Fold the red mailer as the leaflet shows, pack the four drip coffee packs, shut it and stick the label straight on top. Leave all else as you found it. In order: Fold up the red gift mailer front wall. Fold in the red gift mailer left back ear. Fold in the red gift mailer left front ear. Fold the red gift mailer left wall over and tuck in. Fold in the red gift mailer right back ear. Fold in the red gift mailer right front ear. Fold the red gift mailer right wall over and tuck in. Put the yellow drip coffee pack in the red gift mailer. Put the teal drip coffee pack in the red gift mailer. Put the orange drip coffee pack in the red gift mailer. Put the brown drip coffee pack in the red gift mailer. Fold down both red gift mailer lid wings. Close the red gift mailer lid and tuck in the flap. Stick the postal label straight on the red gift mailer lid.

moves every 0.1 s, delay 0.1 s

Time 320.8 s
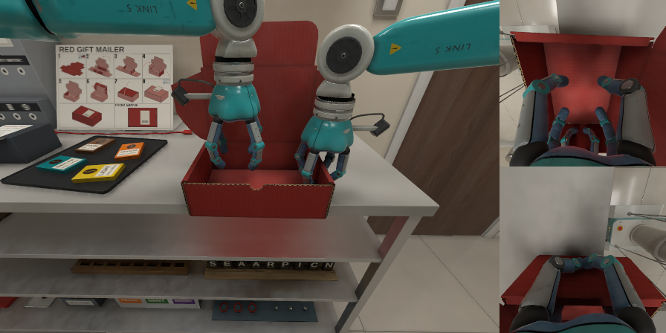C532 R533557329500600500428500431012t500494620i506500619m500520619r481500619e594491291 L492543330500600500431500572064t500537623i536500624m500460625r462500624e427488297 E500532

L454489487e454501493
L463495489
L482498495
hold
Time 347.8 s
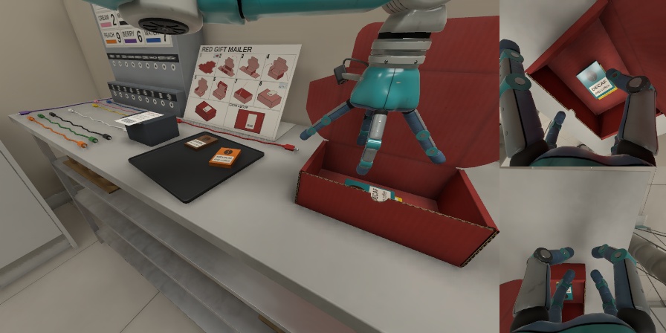C532 R594530276500600500403500477040t500474623i526500623m500527623r474500623e627475212 L542538321501600501539499592087t500551623i596500609m500450623r405500610e473484325 E531532

L430500520499470501500
L437500526499464501500e439507510
L448499530499459500500e448503505
L457499533500457500500e458499502
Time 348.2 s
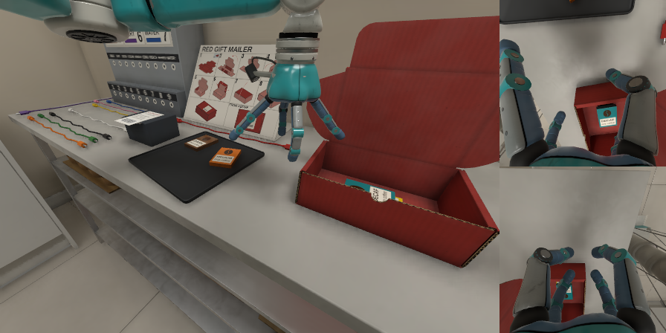C532 R594530276500600500403500477040t500474623i526500623m500527623r474500623e627475212 L513538332501600500490500600087t500551623i596500609m500450623r405500610e444487334 E531532

L462498533500457501500e465500499
L463497533500457501500e469498498
L463497534500457500500
L464497534500457500500
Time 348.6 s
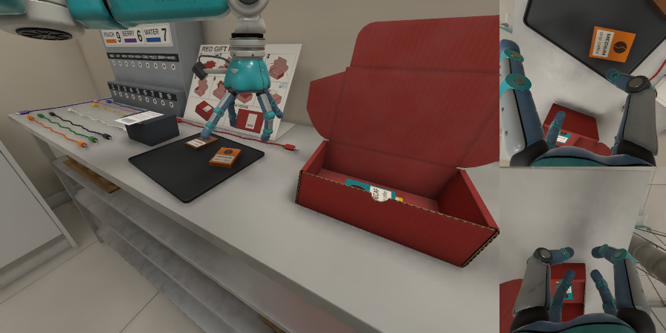C532 R594530276500600500403500477040t500474623i526500623m500527623r474500623e627475212 L496537347500600500431500572087t500551623i596500609m500450623r405500610e427486334 E531532

L468509530500462500500
L475530523500470500500
L483535515500481500500
L493521506501492500500
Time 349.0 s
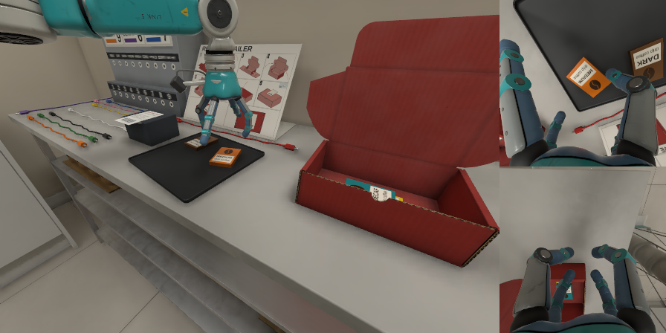C532 R594530276500600500403500477040t500474623i526500623m500527623r474500623e627475212 L483545359500600499404500528087t500551623i596500609m500450623r405500610e417487332 E531532

L499506500
hold
hold
hold
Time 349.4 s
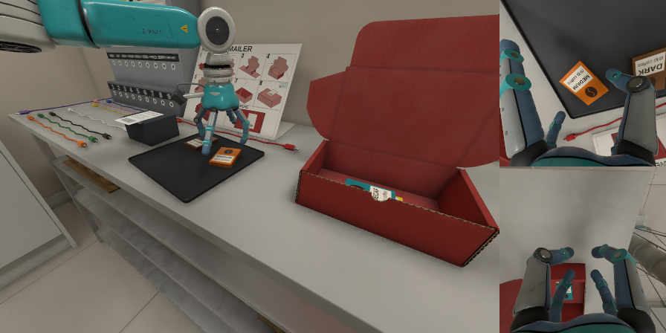C532 R594530276500600500403500477040t500474623i526500623m500527623r474500623e627475212 L483549360500600500403500524087t500551623i596500609m500450623r405500610e416490332 E531532

L500509500500501500500t500492500m500509500
L500520501500502500500t500488500m500513500
L499525501
L499523500t500489500m500512500
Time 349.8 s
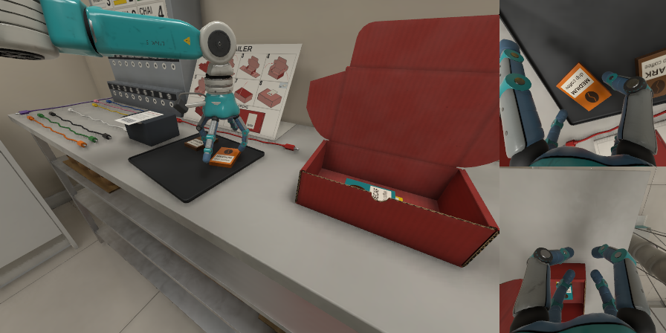C532 R594530276500600500403500477040t500474623i526500623m500527623r474500623e627475212 L483555360500600500403500526071t500543623i596500609m500458623r405500610e417492331 E531532

L500517499t500498500m500503500r498500499
L500510500t500493499i498500502m500510499r500500499
Lt500496500i501500500m500503500r499500499
L499501499t500494499i499500501m500507499
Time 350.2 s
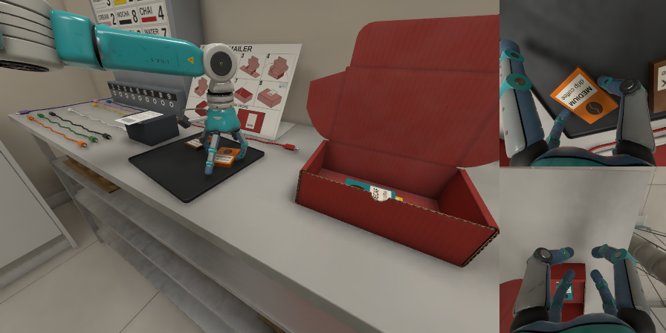C532 R594530276500600500403500477040t500474623i526500623m500527623r474500623e627475212 L483562361500600500403500526056t500536623i596500609m500466622r406500610e418496330 E531532

Lt500491498i497500502m500513497r503500503
Lt500487496i494500505m500520494r505500504
Li494500505r505500504
Lt500486496i495500504m500520494r505500504
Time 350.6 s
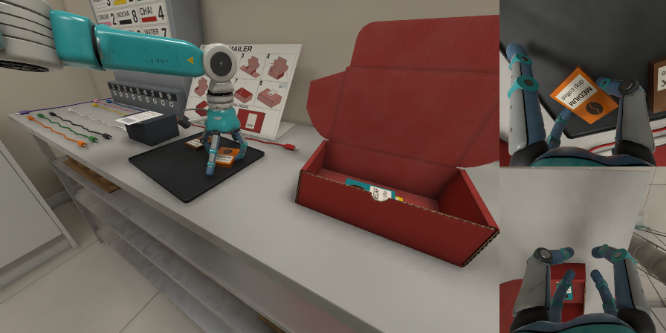C532 R594530276500600500403500477040t500474623i526500623m500527623r474500623e627475212 L483562361500600501403500526053t500534623i590500614m500468622r408500612e418496330 E531532

Li496500503r505500504
Lt500486496r506500504
hold
Lr505500503
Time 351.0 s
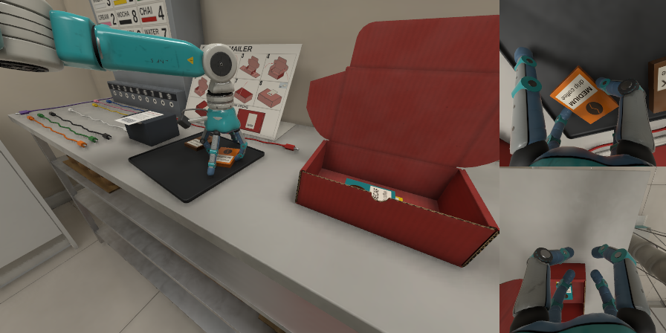C532 R594530276500600500403500477040t500474623i526500623m500527623r474500623e627475212 L483562361500600501403500526052t500534623i586500617m500468622r414500616e418496330 E531532

Li499500501r506500503
hold
L499496499r506500503
L499470499r505500503
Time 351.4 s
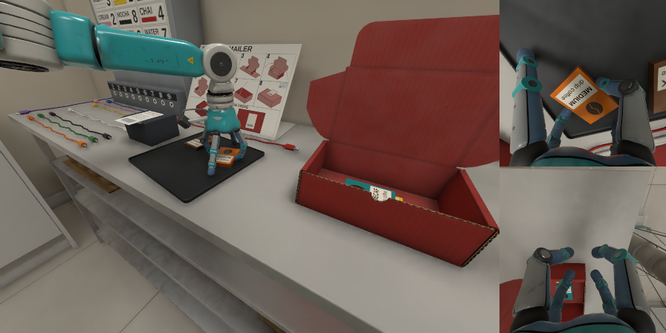C532 R594530276500600500403500477040t500474623i526500623m500527623r474500623e627475212 L483562361500600500403500526052t500534623i585500618m500468622r420500619e418496330 E531532

L502442498500502500500
L509438490500512500500
L517450481500523500500
L526473474500533501500
